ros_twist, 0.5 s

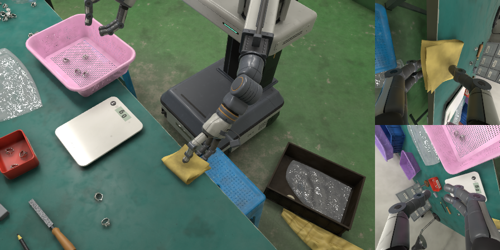R 639 75 1023, 71 -14 -69, -61 37 -70, 25, tips 0 -21 145, 12 20 146, -12 20 146. L 600 445 766, 74 1 -67, 67 0 74, 43, tips 0 31 146, 12 -29 147, -12 -30 147. Camera 906 789 1561, -37 -45 -81, -78 63 1

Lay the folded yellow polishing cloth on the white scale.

right_twist: {linear: {x: 0.000, y: 0.000, z: 0.000}, angular: {x: 0.00, y: 0.00, z: 0.00}}
right_gripper: {position: 0.025}
right_thumb: {thumb_x: 0.000, thumb_y: 0.000, thumb_z: 0.000}
right_index: {index_x: 0.000, index_y: 0.000, index_z: 0.000}
right_middle: {middle_x: 0.000, middle_y: 0.000, middle_z: 0.000}
left_twist: {linear: {x: -0.009, y: 0.000, z: 0.025}, angular: {x: 0.00, y: 0.00, z: 0.00}}
left_gripper: {position: 0.022}
left_thumb: {thumb_x: 0.000, thumb_y: -0.017, thumb_z: 0.000}
left_index: {index_x: 0.000, index_y: 0.016, index_z: 0.000}
left_middle: {middle_x: 0.000, middle_y: 0.014, middle_z: 0.000}
